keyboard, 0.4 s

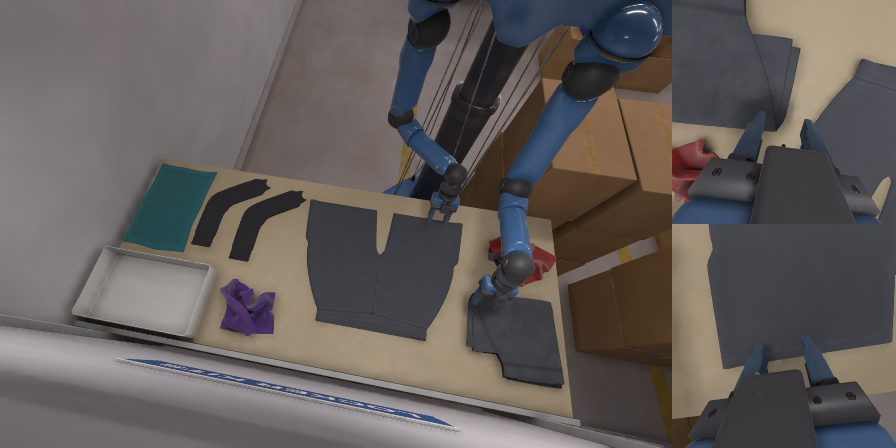R 406 1142 539, -6 94 -33, -98 0 18, 50. L 492 1051 203, -3 97 -24, -98 1 18, 52. Base. Camera 1186, 0 91 42, 100 0 0

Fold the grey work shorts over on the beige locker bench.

R> d12 f2 s2 L> a69 f15 s35 k2 e3 j1
